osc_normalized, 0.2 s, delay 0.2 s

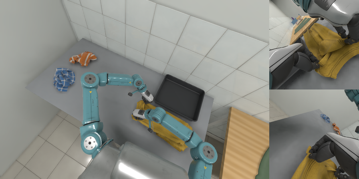R 389 182 842, 0 -1 -100, -19 98 0, 0, tips 14 36 124, 21 48 125, 6 51 125. L 525 206 846, 0 0 -100, -19 98 0, 0, tips 15 -38 125, 22 -49 125, 4 -48 124. Base. Camera 158 97 1692, 41 25 -88, 63 -77 7

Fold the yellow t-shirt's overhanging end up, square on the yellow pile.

[0.000, 0.001, 0.003, 0.000, 0.000, 0.000, 1.00, 0.000, 0.000, 0.000, 0.000, 0.000, 0.000, 0.000, 0.000, 0.000, 0.000, 0.000, 0.000, 0.000, 0.000, 0.000, 1.00, 0.000, 0.000, 0.000, 0.000, 0.000, 0.000, 0.000, 0.000, 0.000, 0.000, 0.000, 0.000]
